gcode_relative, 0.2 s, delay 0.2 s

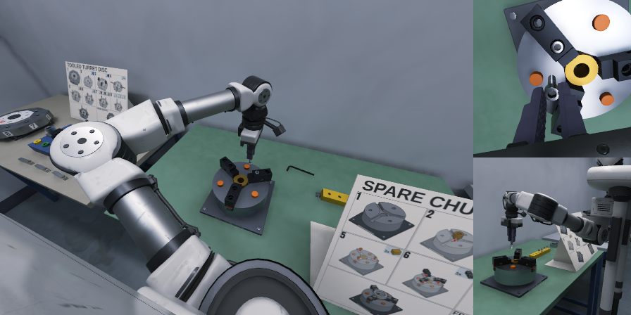R 657 129 226, 0 0 -100, -100 -2 0, 15. Base. Camera 247 29 614, 67 25 -70, 35 -94 0

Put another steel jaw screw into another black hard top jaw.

G91 G1 X-5.2 Y21.0 Z-1.4 A0.3 B0.0 C10.0 S0.2
